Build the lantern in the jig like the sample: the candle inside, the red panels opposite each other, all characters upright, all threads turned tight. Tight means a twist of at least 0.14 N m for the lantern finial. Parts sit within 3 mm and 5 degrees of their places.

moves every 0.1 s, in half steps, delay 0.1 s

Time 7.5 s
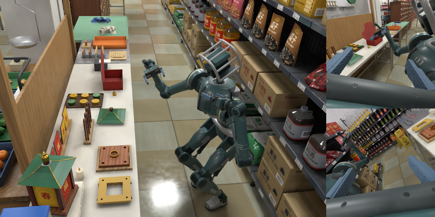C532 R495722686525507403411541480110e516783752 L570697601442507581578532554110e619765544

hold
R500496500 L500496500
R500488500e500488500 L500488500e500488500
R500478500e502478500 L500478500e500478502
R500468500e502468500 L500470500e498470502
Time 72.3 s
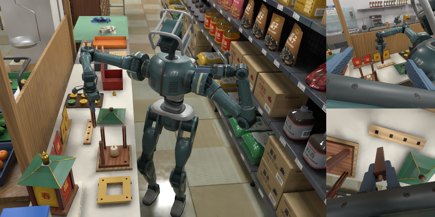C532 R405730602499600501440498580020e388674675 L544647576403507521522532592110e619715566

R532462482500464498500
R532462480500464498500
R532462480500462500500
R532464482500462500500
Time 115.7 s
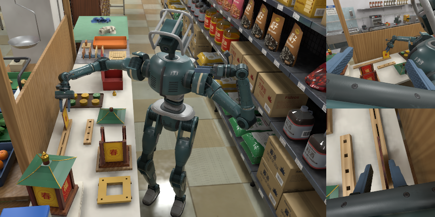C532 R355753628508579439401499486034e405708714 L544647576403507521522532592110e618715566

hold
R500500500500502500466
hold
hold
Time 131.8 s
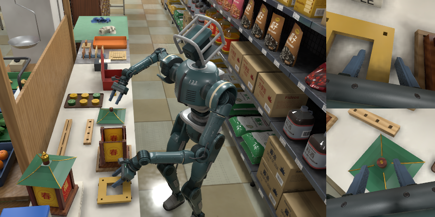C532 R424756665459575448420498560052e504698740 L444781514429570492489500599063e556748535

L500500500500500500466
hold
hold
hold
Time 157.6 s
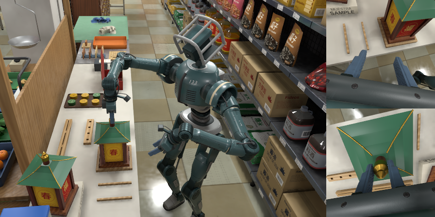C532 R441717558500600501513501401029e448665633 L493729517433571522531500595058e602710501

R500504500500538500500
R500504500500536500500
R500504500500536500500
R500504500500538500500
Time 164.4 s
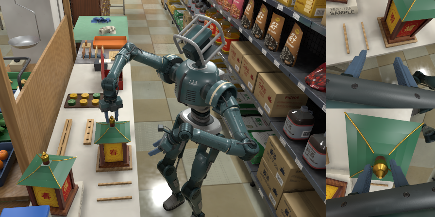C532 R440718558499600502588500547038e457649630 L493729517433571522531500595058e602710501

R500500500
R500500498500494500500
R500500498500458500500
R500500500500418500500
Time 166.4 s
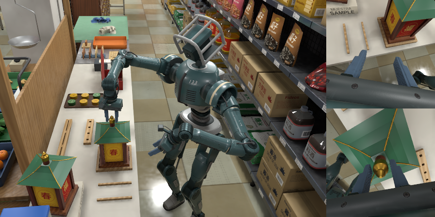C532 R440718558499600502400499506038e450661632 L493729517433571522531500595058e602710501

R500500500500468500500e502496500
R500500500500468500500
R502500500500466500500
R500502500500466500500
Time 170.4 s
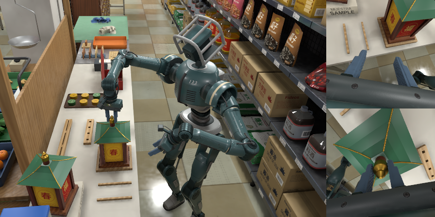C532 R441718558500600501404499528029e450660632 L493729517433571522531500595058e602711501

R500500500502538500500
R500500500502536500500
R500500500500534500500
R500500500500534502500
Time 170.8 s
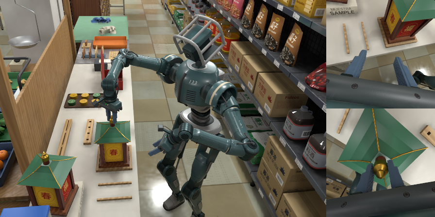C532 R441718558500600502419499558029e451659632 L493729517433571522531500595058e602711501

R500498502500534502500e506484501
R502498502500536500500
R502500500500536500500
R500500500502534500500
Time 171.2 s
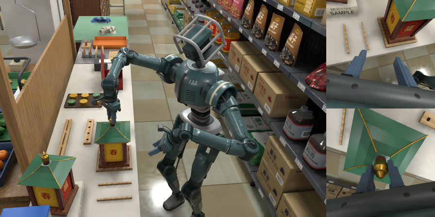C532 R441718558500600501437499578029e452657632 L493729517433571522531500595058e602710501

R500498500500534500500
R500498500500540500500
R500498500502566500500
R500498500500590502500
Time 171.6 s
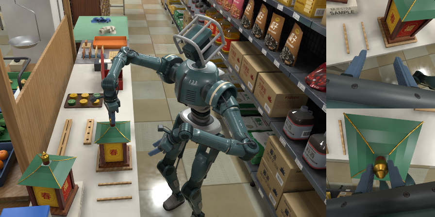C532 R441718558500600501461499592029e452656632 L493729517433571522531500595058e602710501

R500500500500602502500
R500498500502606500500
R500498500500608500500
R500498500500606500500
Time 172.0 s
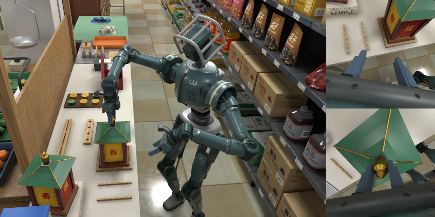C532 R441718558500600502533499594029e454654631 L493729517433571522531500595058e602710501

R500498500500606500500
R500498500500598500500e518480491
R500498500500562500500
hold
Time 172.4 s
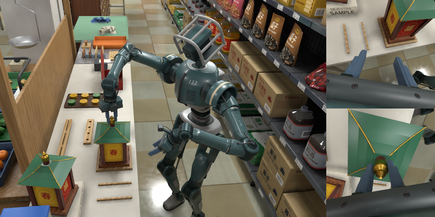C532 R440718558500600501590500543029e457650630 L493729517433571522531500595058e602711501

hold
R502498500500500500500
R502498500
hold
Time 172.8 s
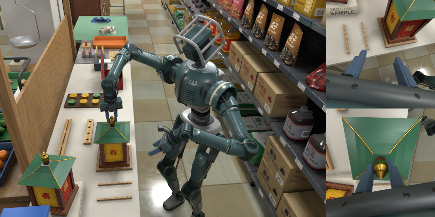C532 R440718558500600501594500534029e457649630 L493729517433571522531500595058e602711501

hold
R500498500500500500510
R500498500500500500509
hold
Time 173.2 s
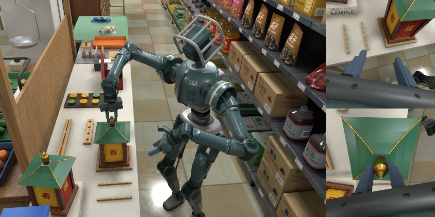C532 R440718558499600501594500534034e457649630 L493729517433571522531500595058e602711501

hold
hold
R500502500500468500500
R500500500500424500500
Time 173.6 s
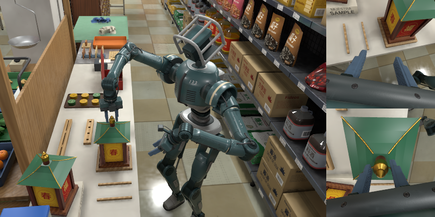C532 R441718558499600501593500537038e458649630 L493729517433571522531500595058e602711501

R500500500500400500500
R500500500500396500500
R500502500502396500500
R500500502500394500500
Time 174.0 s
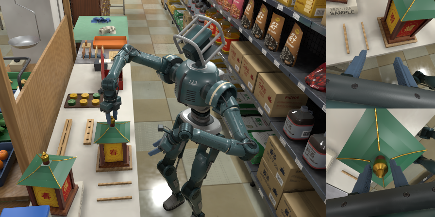C532 R441718558499600501544499590038e455653631 L493729517433571522531500595058e602711501

R500500500500392500500
R500500500500394500500
R500500500500394498500e494510501
R500500500500394498500
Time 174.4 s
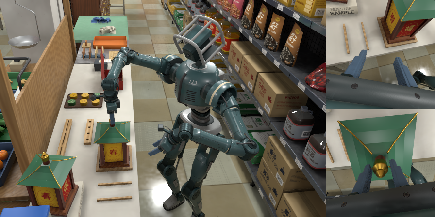C532 R441718558499600502465498594038e452657632 L493729517433571522531500595058e602711501

R500500500500394500500
R500500500500396500500
R500500500500416500500
R500502500500444500500
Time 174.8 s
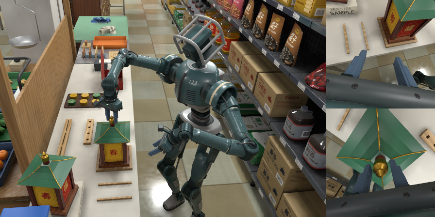C532 R441718558500600502409499542038e451659632 L493729517433571522531500595058e602710501

R500500500500460500500
R500500500500464500500
R500500500500466500500
R500500500500466500500
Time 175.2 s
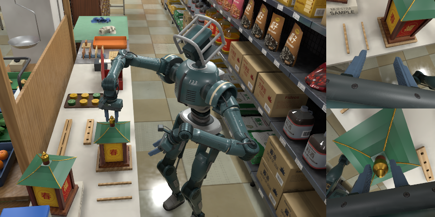C532 R441718558499600502401499512038e450661632 L493729517433571522531500595058e602710501

R500500500500466498500
R500500500500466498500
R500500500500466500500
R500500500500466500500
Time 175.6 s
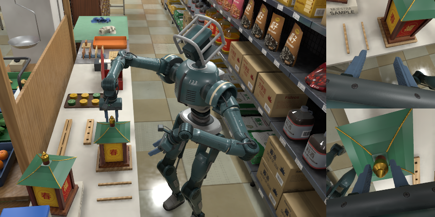C532 R441718558500600502401500485038e449662632 L493729517433571522531500595058e602710501

R500500500500464500500e500500500
R500500500500464500500
R500500500500444500500
R500500500500416500500
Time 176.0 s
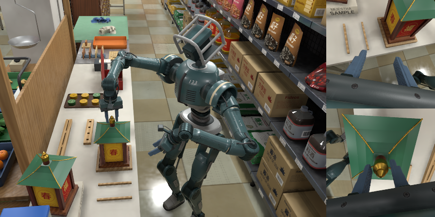C532 R441718558499600502410500457038e449662632 L493729517433571522531500595058e602710501

R500500500500400498500
R500500500500394498500e498506502
R500500500500394500500
R500500500500394500500
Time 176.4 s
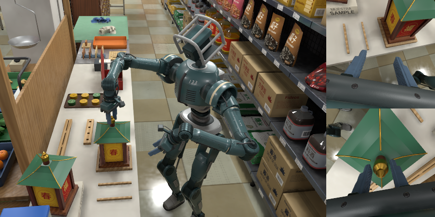C532 R441718558500600502463502407038e448665632 L493729517433571522531500595058e602710501

R500500500500396498500
R500500500500394498500
R500500500500394500500
R500500500500394500500
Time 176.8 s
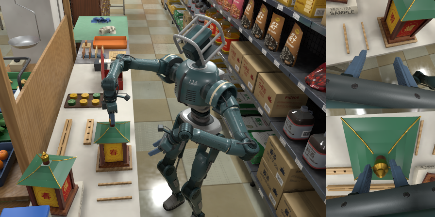C532 R441718558500600502541502409038e448667632 L493729517433571522531500595058e602710501

R500500500500424500500
R500500500500468500500
hold
R500500500500500500487
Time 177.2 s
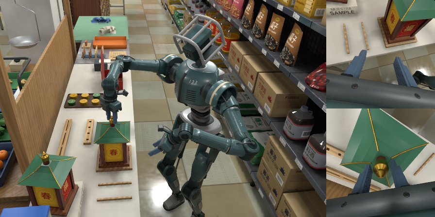C532 R441718558499600502576502435038e447668632 L493729517433571522531500595058e603710501

hold
hold
hold
R500500500500502500500
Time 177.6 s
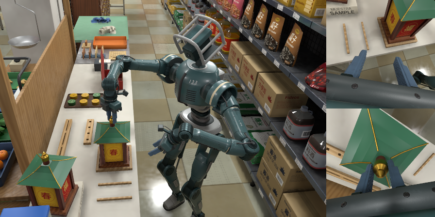C532 R441718558499600502576502435030e447668632 L493729517433571522531500595058e603710501

R500500500500534500493e504490501
R500500500500576500504
R500500500500598500500
R500500500500606500500
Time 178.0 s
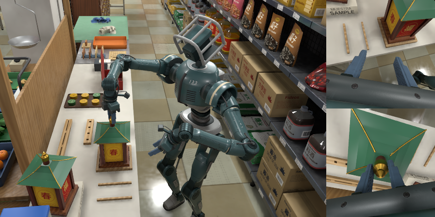C532 R441718558500600502547502412030e448667632 L493729517433571522531500595058e602711501

R500500500500606502500
R498500500500606502500
R500500500500606500500
R500500502500608500500e504484501
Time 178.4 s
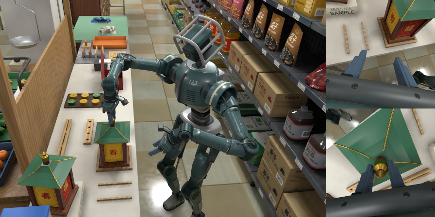C532 R441718558499600502469501405030e448666632 L493729517433571522531500595058e602711501

R500500502500606500500
R500500500500604500500
R500500500500586502500
R500500500500558500500
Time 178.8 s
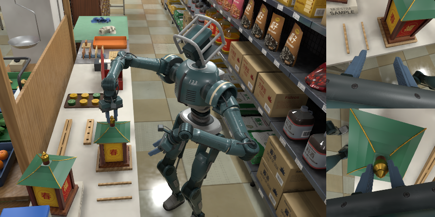C532 R441718558500600501411500454030e449663632 L493729517433571522531500595058e602710501

R500500500500540500500
R500500500500536500500
R500500500500534500500
R500500500500534500500
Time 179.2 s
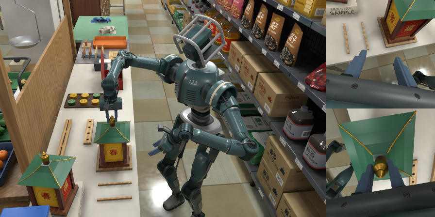C532 R441718558500600501401500484030e449662632 L493729517433571522531500595058e602710501

R500500502500534500500
R500500502500534500500
R500500500502536500500
R500500500500496500500
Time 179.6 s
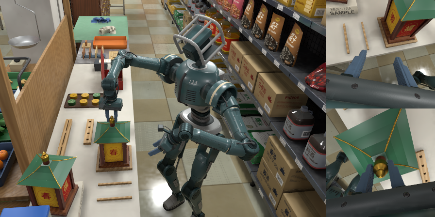C532 R441718558500600501401500511030e450661633 L493729517433571522531500595058e602710501

hold
hold
R500500500500500500500
hold
R500500500500500500490
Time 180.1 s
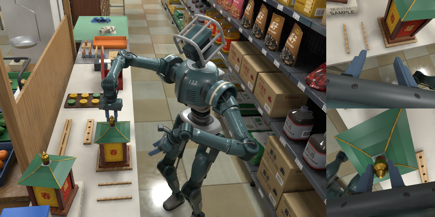C532 R441718558500600501400500506030e449662632 L493729517433571522531500595058e602710501

hold
R500500500500502500500
R500500500500522500500
R500500500500548500500
R500500500500562500500
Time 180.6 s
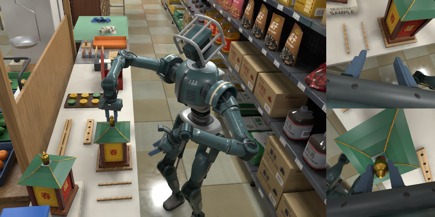C532 R441718558500600501402500517029e450661632 L493729517433571522531500595058e602710501

R500500500500564500500
R500500502500554500500
R500500500500544500500
R500500500500538500500
